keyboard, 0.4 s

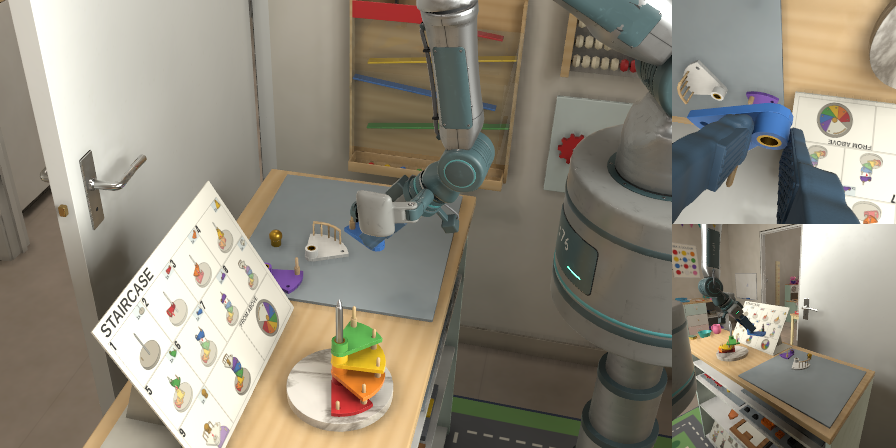R 55 842 1212, -57 77 29, -47 -2 -88, 25. Base. Camera 1044, 0 56 83, 100 1 0

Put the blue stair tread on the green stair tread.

> a41 r27 s93 e13 x25
